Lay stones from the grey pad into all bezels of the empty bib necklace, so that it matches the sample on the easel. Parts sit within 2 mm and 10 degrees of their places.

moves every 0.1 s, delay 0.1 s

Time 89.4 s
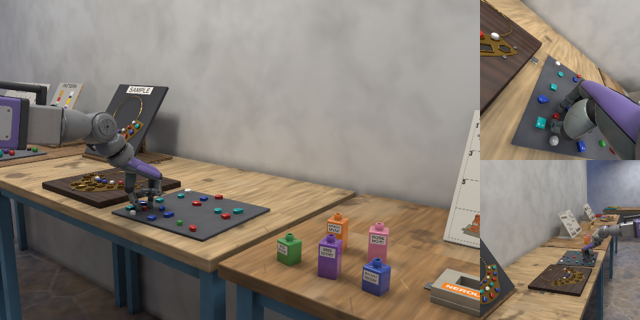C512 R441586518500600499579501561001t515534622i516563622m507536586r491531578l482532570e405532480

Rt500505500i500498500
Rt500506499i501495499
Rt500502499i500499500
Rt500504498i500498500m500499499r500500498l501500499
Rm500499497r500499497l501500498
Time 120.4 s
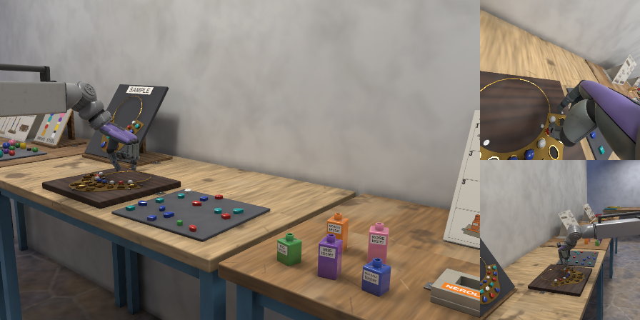C512 R420573567500600499599500515012t515526621i515569623m507536587r491531578l482532570e385522536

R546497460501484500500
R545498461500484500500
R544499461500484500500
R545500461500484499500
R545500460500484499500
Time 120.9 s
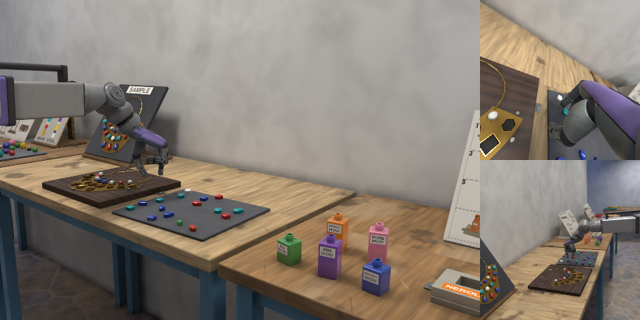C512 R443573548500600500590500543012t515526621i515569623m507536587r491531578l482532570e406521511

R545501461500484500500
R545501461501484500500
R545501461500484500500
R545501461500484500500
R543501463500484500500
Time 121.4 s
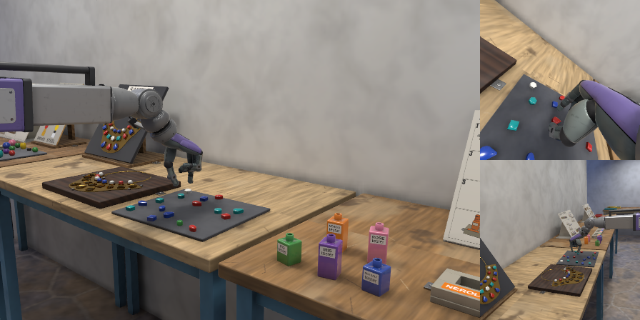C512 R466573528500600500575500566012t515526621i515569623m507536587r491531578l482532570e430522489

R538501467500484499500
R532504472500484499500
R525509478500483500500
R516512485500485500500
R508514492500488500500
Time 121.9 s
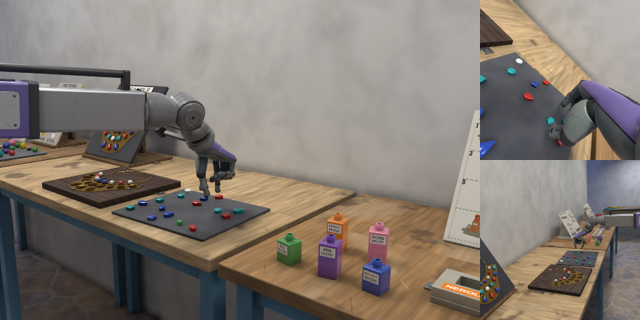C512 R484576513500600500553500585012t515526621i515569623m507536587r491531578l482532570e452524474

R502511498500493500500
hold
hold
R499499499
hold
hold
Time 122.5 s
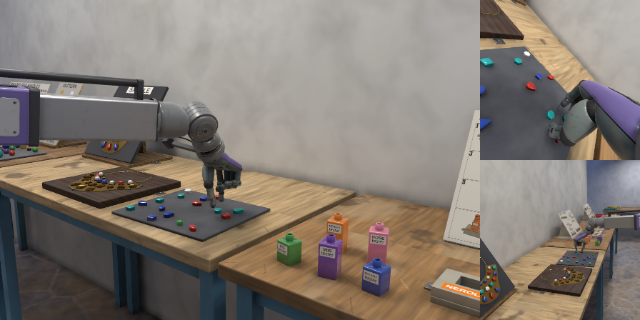C512 R486580511500600500543500590012t515526621i515569623m507536587r491531578l482532570e456528471

hold
hold
R499500500
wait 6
R499503502500499500500
R499508504
R499511504500499500500
